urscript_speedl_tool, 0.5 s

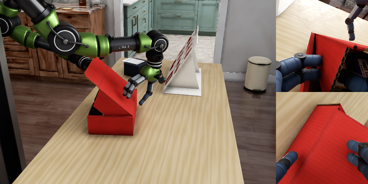R -11 489 1038, -53 78 -33, -55 -62 -56, 81, tips 0 -49 146, 12 49 147, -12 48 146. L -104 489 1182, 82 53 -20, -9 -23 -97, 0, tips 0 9 129, 12 -8 130, -12 -8 130. Base. Camera 600, 0 41 91, 100 0 0

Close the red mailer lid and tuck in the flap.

speedl(in_tool([-0.014, -0.001, 0.036, -0.10, 0.03, -0.06]), a=5) # right
rq_move(92) # right
set_thumb([0.000, 0.000, 0.000]) # right
set_index([0.000, 0.000, 0.000]) # right
set_middle([0.000, 0.000, 0.000]) # right
speedl(in_tool([-0.001, 0.001, 0.000, 0.00, 0.00, 0.00]), a=5) # left
rq_move(252) # left
set_thumb([0.000, 0.014, 0.006]) # left
set_index([0.000, -0.009, 0.003]) # left
set_middle([0.000, -0.015, 0.007]) # left
set_base([0.000, 0.000, 0.000])
